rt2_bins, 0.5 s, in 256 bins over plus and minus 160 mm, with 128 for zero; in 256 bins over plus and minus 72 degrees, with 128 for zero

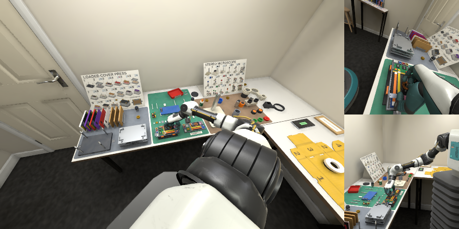R 356 -389 822, -9 19 -98, 80 59 5, 17, tips 17 24 107, 17 69 108, 7 43 75, -10 40 66, -22 39 60. Base. Head -47 49. Camera 48 -63 1504, 45 -48 -76, -73 -69 0

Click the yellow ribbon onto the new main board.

0 120 118 128 130 126 154 210 128 128 128 128 128 128 128 128 128 128 128 128 128 128 128 128 128 128 128 128
